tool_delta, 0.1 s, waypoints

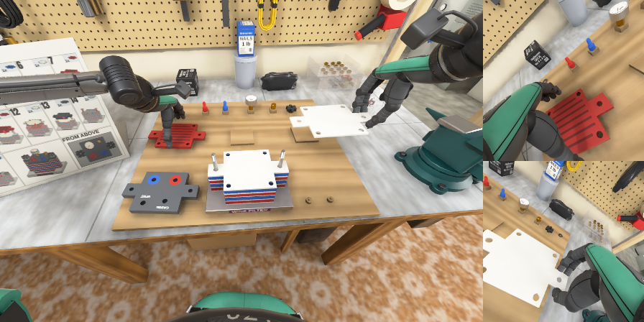R 260 226 325, -7 100 2, -5 -3 100, 27, tips 15 26 124, 24 68 125, 6 69 125, -10 42 56, -22 42 51. L -195 345 430, 1 100 1, -3 1 -100, 96, tips 15 19 119, 21 -112 120, 4 -113 121, -12 -113 118, -28 -110 98. Base. Head 3 44. Camera 392, 0 75 66, 100 0 0

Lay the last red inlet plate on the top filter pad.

R500501500500500500485t501512497i499493498m500495499r500500500l500500500 L500500506500500500499t500501500i500500500m500500500r500500500l500500500 B500500500 E500499
